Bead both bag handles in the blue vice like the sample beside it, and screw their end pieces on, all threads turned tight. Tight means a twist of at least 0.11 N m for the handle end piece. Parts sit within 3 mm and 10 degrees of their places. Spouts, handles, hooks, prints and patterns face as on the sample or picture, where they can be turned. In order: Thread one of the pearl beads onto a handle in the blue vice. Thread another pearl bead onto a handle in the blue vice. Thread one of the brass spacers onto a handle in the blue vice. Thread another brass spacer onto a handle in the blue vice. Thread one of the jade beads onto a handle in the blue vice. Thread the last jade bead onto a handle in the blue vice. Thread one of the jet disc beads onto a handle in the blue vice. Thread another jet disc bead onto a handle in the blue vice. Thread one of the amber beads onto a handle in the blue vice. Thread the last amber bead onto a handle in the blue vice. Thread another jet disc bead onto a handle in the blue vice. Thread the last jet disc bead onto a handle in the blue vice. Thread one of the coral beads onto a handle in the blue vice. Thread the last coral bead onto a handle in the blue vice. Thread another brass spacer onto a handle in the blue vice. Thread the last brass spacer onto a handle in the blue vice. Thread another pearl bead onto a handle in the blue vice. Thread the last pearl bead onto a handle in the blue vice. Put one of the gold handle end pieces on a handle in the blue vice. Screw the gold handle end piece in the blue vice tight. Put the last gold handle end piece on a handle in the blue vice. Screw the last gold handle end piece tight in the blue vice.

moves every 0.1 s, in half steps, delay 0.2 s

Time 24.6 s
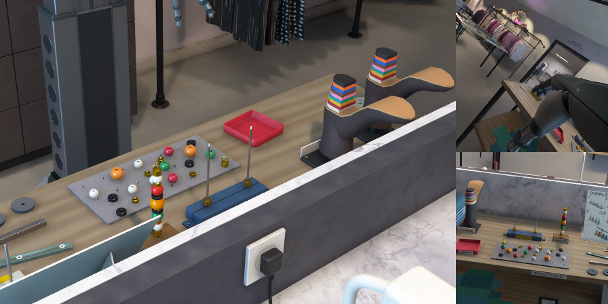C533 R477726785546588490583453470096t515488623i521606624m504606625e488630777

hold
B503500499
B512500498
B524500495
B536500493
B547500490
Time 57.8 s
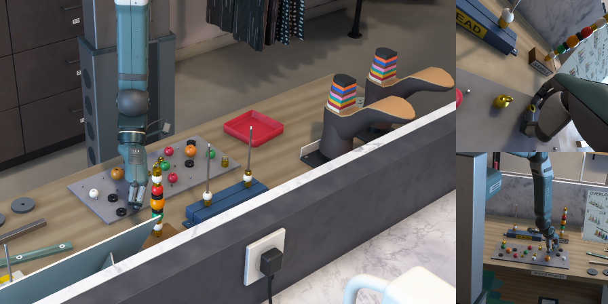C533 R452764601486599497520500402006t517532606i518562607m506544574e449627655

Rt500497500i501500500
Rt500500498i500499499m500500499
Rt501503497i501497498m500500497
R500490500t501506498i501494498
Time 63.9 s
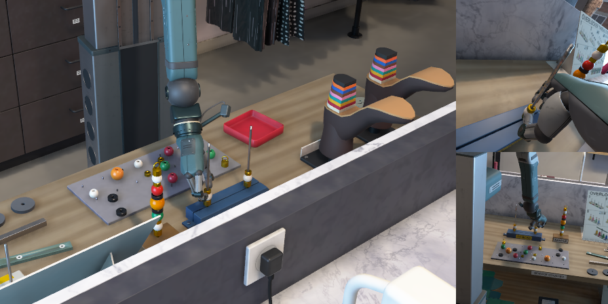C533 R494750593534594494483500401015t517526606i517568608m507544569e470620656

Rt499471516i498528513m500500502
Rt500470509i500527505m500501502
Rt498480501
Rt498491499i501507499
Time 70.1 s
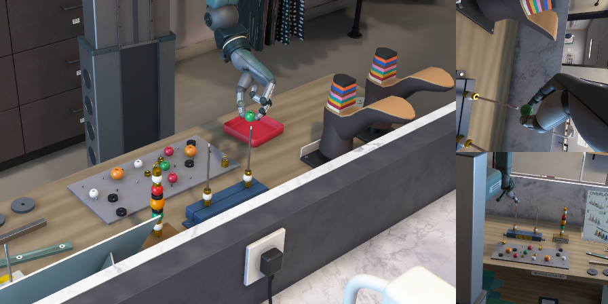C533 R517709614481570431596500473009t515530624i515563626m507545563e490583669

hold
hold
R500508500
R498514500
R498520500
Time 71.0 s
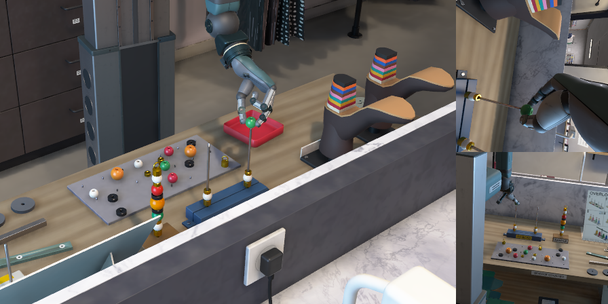C533 R517714614481570431596500473009t515530624i515563626m507545563e491589668

R500588500
R500590502
R500582502
R500560502
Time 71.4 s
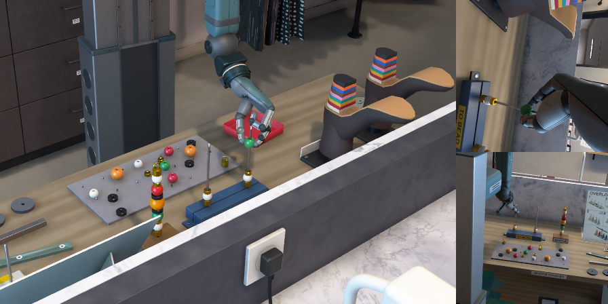C533 R517728613481570431596500473009t515530624i515563626m507545563e492601665

R500538502t500510498i502489497
R500518502t500503499i501496499
R500508502t500499500i500501500
Rt500497500i500503500
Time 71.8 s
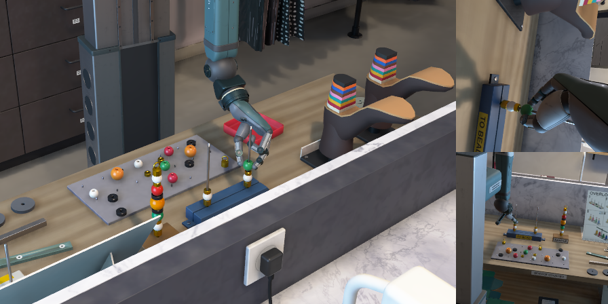C533 R517742613481570431596500473009t515530624i515564626m507545563e492615665

Rt500495500i500504500
Rt501492500i500508499m500499505
Rt501495500i500506499m500498507
Rt500497500i500503500m500498508
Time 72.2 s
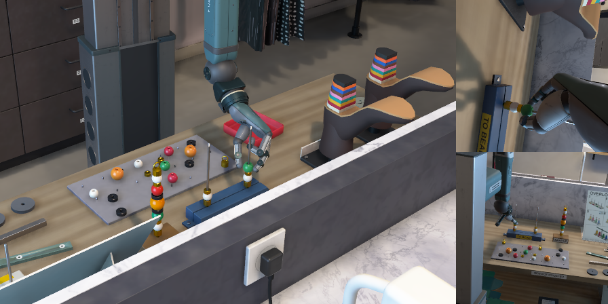C533 R517743614481570431596500473014t515527624i515567626m507545563e492616665

R502500506m500500506
R506500516500498500500i500499500m500501504
R501500528502500498500
R487500536506506492500m500500502
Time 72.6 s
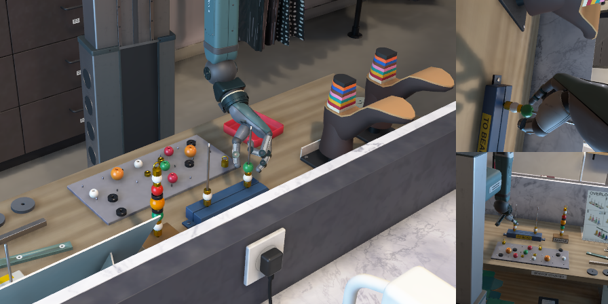C533 R517743615481570431596500474021t515522624i515573626m507543572e493616666

R465502535512518484500t500503500i500497500m500500501
R443504532523532475500t501507499i501493499m500500498
R433506528529544467500t500502500i500498500m499500500
R433506522531550463500t500498500i500502500
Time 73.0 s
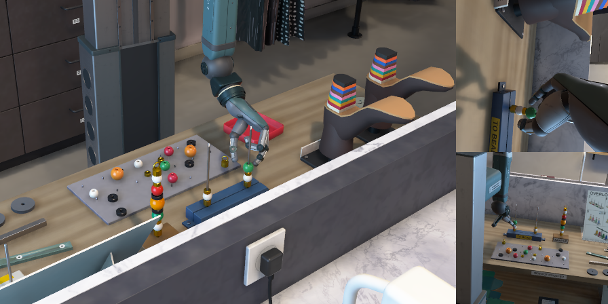C533 R514743621482574435595496468020t515522624i515571625m507544574e492614665

R435506518529552461500
R435506518529554461500m500500501
R436506516527554463500
R438504516525554463500
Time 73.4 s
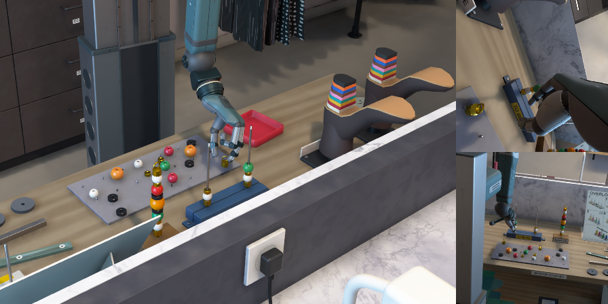C533 R499745628487592463571482432019t515523624i516570625m506544574e483612660

R438506516525556463500
R438506516523558463500
R435508518521558463500
R431508522519560463500
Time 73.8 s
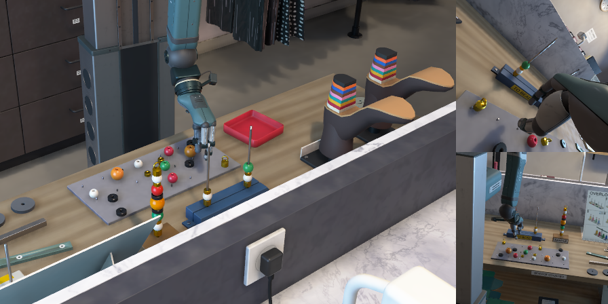C533 R488746632501598482538483409019t515523624i516571625m506543574e476612658

R431508522517558466500
R433508524513552470500
R441508522509542476500
R455508519506530484500
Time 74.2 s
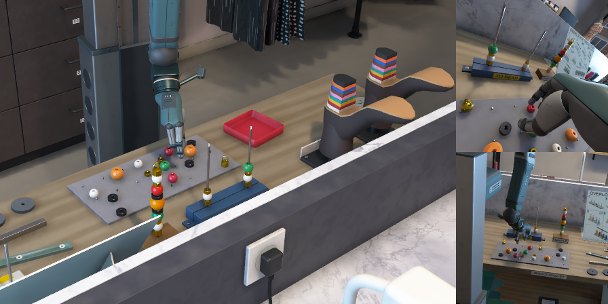C533 R474748637525596491487494401019t515523624i516571625m506543574e462614654

R474504511504516492500
R488502504502506498500
R496500500
hold
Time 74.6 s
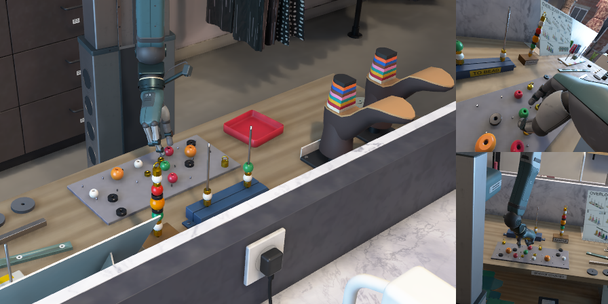C533 R466749641533594489468500405019t515523624i516571625m506543574e457615654

hold
R500508494
R500518486
R503532480
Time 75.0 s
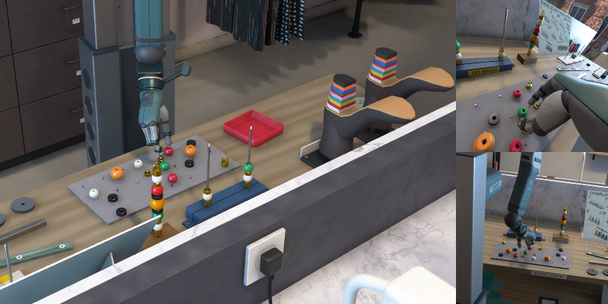C533 R466750640533594489468500405019t515523624i516571625m506543574e457616654

R503542480t500504500i500496500
R500538486
R500528494t500504500
R498514498t500503500i500496500
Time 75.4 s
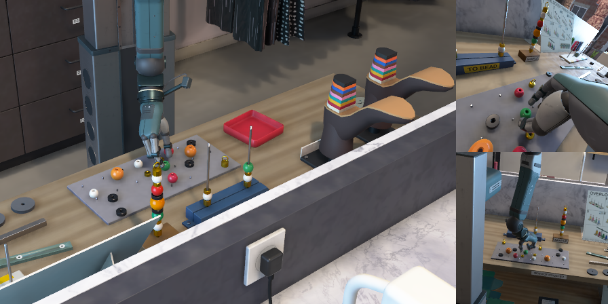C533 R467758636533594490468501405015t515526624i516568625m506543574e457622654

Rt500503500
Rt500503500i500496500
Rt500503500i500496500
R500498500i500496499m500500499
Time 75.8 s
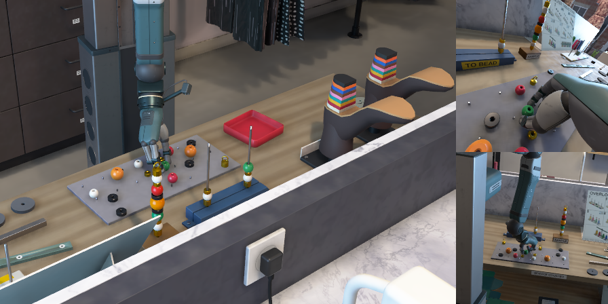C533 R466759636532594489468500405011t516529624i516565626m506543574e457624654

R500488500t500507498i500492497m500500497
R502472498t501512496i502488496
R508446486500498500500i502490497m500500497
R517424474500496500500t501513497i502489497m500500497
R525410461500494500500m500500497
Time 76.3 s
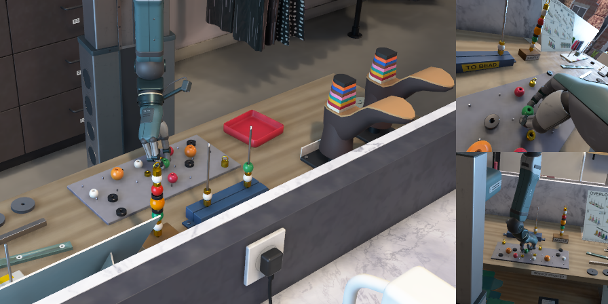C533 R467755636532594490468500405009t515529624i516563625m506544572e457618654

R531406451500494500500t501512497m500500497
R538408443500494500500m500500497
R542412437500492500500
R544416433500492500500m500500497
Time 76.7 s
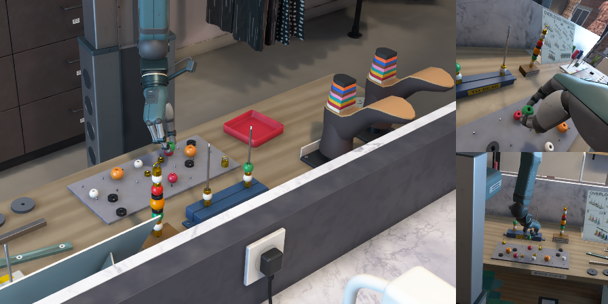C533 R472736627533594491472500404009t515530624i516563625m506544568e461597655

R546422429500492500500
R548428425500494500500m500500497
R550434421500494500500
R550450421500494500500m500501498
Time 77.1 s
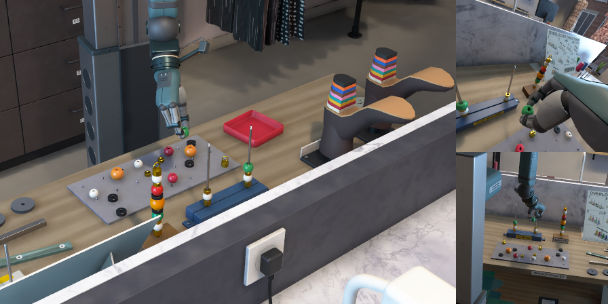C533 R481719612533594492478500403009t515530624i516563625m506544565e465582660

R546466425500494500500
R536484445
R523496465498498500500
R510502484
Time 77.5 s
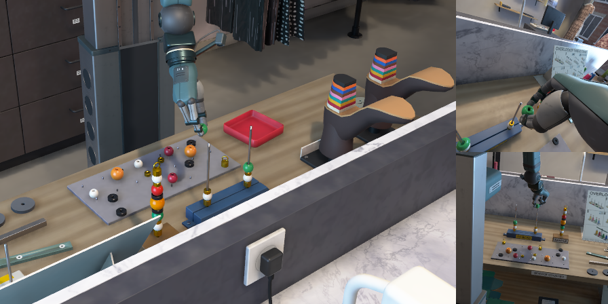C533 R491709596534594494482500402009t515530624i516564625m506545562e468580661

hold
R500500500500500500500
R500500500
hold
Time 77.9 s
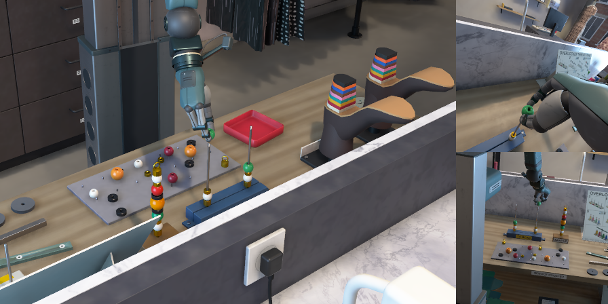C533 R494709593534594494483500402009t515530624i516563625m506545562e468581661

hold
R500506500
R498514500
R498520500
R500526500
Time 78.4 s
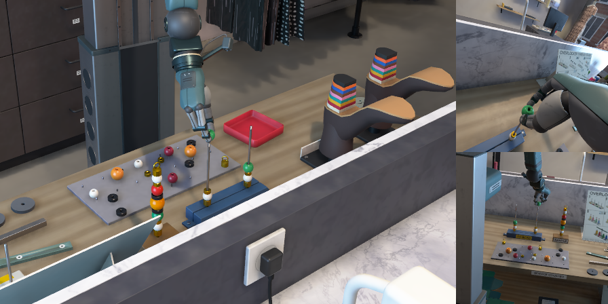C533 R493711593534594494483500402009t515530624i516563625m506545562e468582661

R500536500
R500552500
R500574500
R500588500
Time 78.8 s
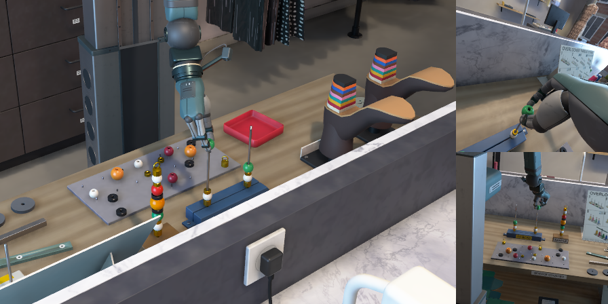C533 R493719593534594494483500402009t515530624i516563625m506545562e469589658

R498590500
R498582500
R498560502
R498538502t501509498i500491498
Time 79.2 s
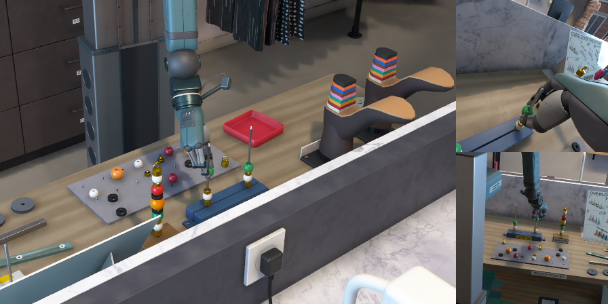C533 R494737593534594495483500402009t515530624i516563625m506545562e470606656

R498518500t500503499i500497499
Rt500499500i500501500
R500502500t500497500i501503500
Rt500495500i501505500
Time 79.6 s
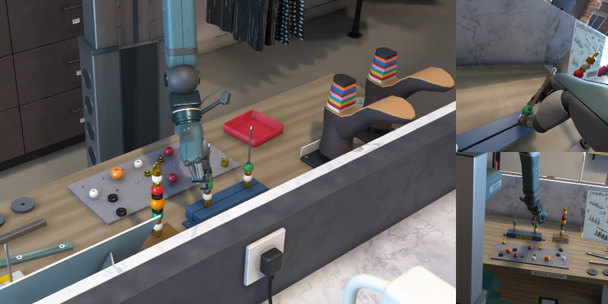C533 R493742593534594494483500402011t515529624i516565625m506545562e470612656

R500500500t500493500i500507500m500499505
Rt500495500i499504500m500499506
Ri499502500m500500506
Rm500500506
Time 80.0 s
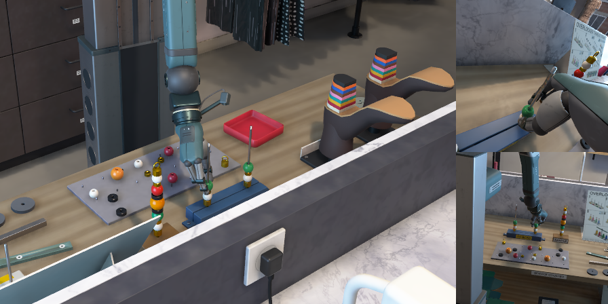C533 R493742593534594494483500402020t515523624i516571625m506544566e470612656

Rt500499501i500502501
Rt500492502i499510502
Rt500480502i500520501m500500502
Rt500473499i500528498m500500502
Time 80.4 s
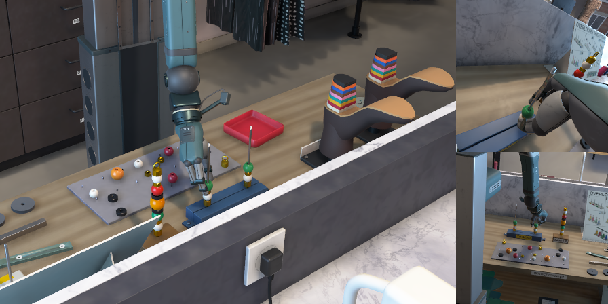C533 R493742593534594494483500402025t515520625i515576627m506544572e470612656

Rt500475497i500523497
Rm500500501
hold
hold
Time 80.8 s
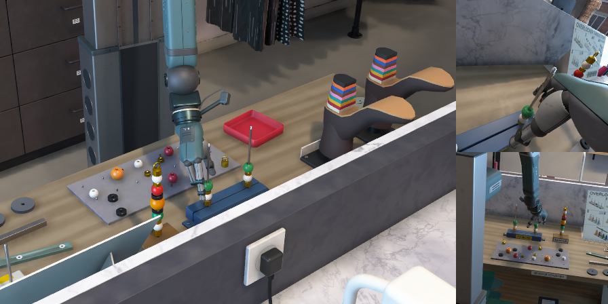C533 R493742593534594494483500402069t515490624i515604624m506544574e470612656

hold
R488502502500502500500
R474504507500504500500t500510501i500493501
R452506515500510500500t500516501i500487501
R429510518500514498500t500514498i500489500
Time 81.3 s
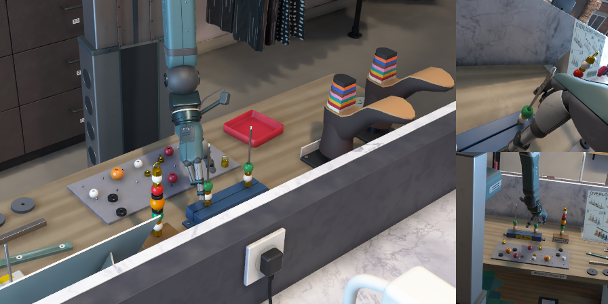C533 R492743593534594494482500402070t515488623i515603624m506543574e468612655

R413516524500518498500t500511493i500494497
R403522527500522498500t500511486i500492488
R397524531498524498500t501510485i501489482
R397524531498524498500t501511489i501490485
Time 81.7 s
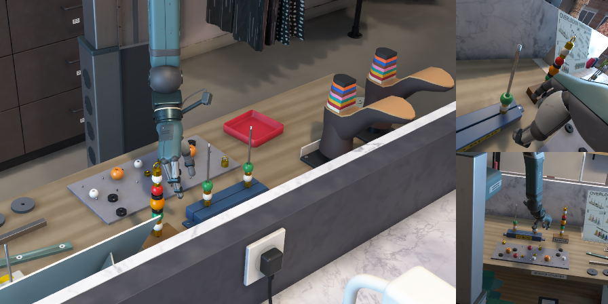C533 R476745598534594490471500404043t515508620i515589624m506543574e459612654

R399524531498524498500t500505495i501490493
R399526531498524498500t500503498i500497499
R405524527498522498500t500503500i500498500
R417520526500520498500t500503499i500499499m500500499
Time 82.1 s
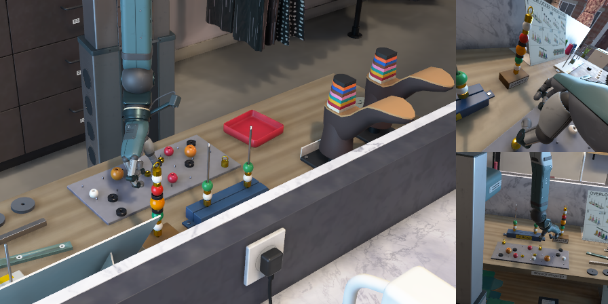C533 R455750604534593483455500411025t516519607i516574608m506543574e446616653

R441514518500514500500t501503500i501497500m500500501
R462508511500508500500t500499500i500498500m500500499
R480504505500504500500t500502499i500496499m500500498
Rt500501500i500499500m500500499
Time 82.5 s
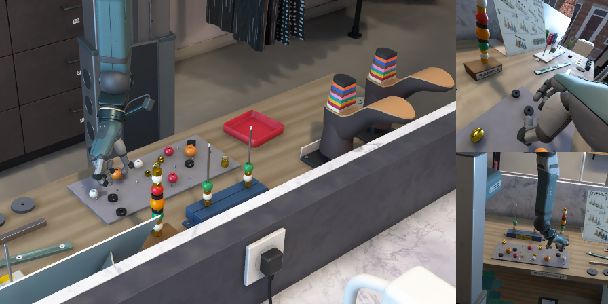C533 R441754608532592478444500417021t516522606i517572607m506543574e438619654

R498500500t501504499i501497499m500500499
Rt501500501i500501501m500500502
R500500498
R500508492
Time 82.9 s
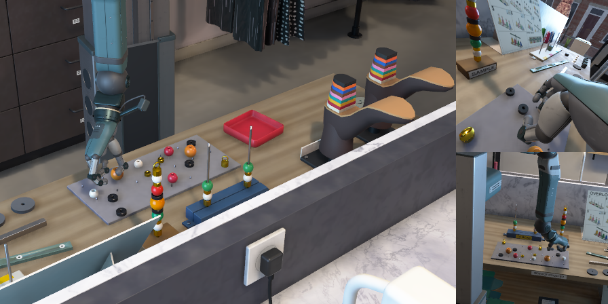C533 R439754608532592478443500418017t517524606i517569607m506543573e437620654

R502518484
R505532476500498500500
R505542474
R505536480
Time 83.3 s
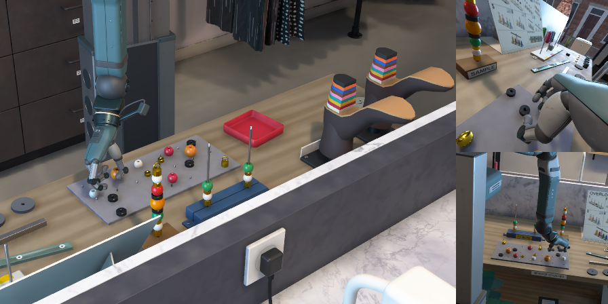C533 R439758605532592478443500418019t517523607i517570608m506543575e438624655

R502526492t500505500i500495500
R500514498
R498506500i500495500
Rt500502500i501495500
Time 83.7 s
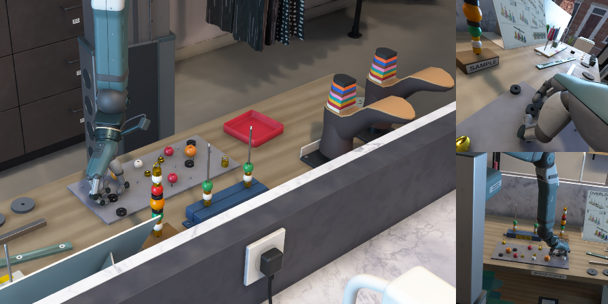C533 R440764603532592478444500417014t517526607i517567608m506543575e438631656

Rt500502500i501495500
Rt500502500i501495500
Rt500500499i500499499m500500499
R500500500t500502498i500497498m500500497
